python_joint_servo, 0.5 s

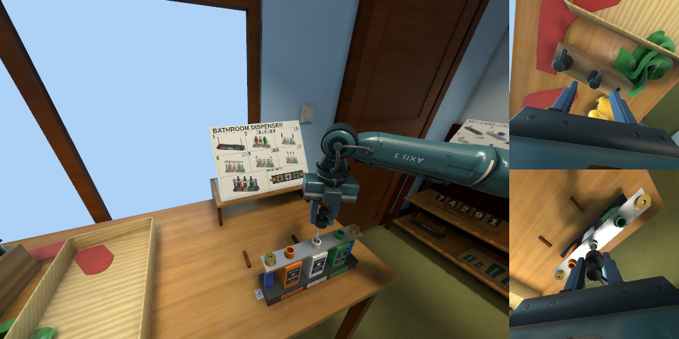R joints 105 51 -94 109 -79 95 73, 430 -216 233, 0 -2 -100, -26 -97 2, 32. L joints 104 69 -105 43 -84 92 90, 435 663 195, 1 -2 -100, -89 -45 0, 58. Torso joints 388. Base. Camera 120 -10 545, 88 -9 -46, -11 -99 0
right.servo_j([1.832, 0.883, -1.643, 1.898, -1.384, 1.655, 1.279])
right.gripper.move(0.032)
left.servo_j([1.818, 1.211, -1.832, 0.747, -1.470, 1.609, 1.563])
left.gripper.move(0.058)
torso.move(0.388)
base.move(0.000, 0.000, 0.000)

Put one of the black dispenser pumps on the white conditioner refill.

right.servo_j([1.742, 0.895, -1.684, 1.929, -1.477, 1.566, 1.291])
right.gripper.move(0.001)
